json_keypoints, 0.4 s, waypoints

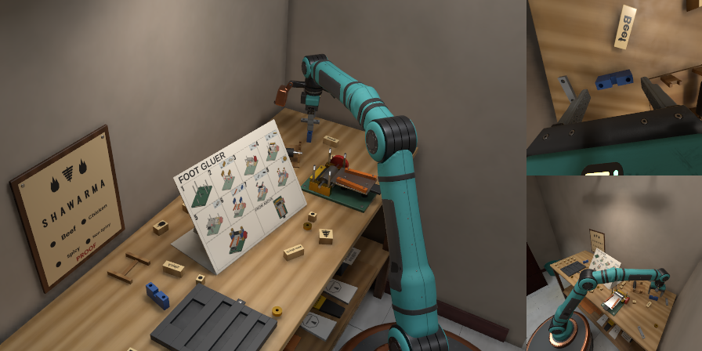R 714 -576 74, -1 0 -100, -36 93 0, 91. Base. Camera -43 1081 1110, 41 -70 -58, -86 -51 2
{"arm": {"points": [714.3, -575.9, 194.2, 733.7, -627.8, 74.2, 693.4, -524.5, 74.3]}, "base": [0.0, 0.0, 0.000]}

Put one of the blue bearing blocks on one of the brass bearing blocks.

{"arm": {"points": [714.6, -575.5, 155.3, 735.1, -627.2, 35.4, 694.8, -523.9, 35.3]}, "base": [-0.2, -0.1, 0.000]}
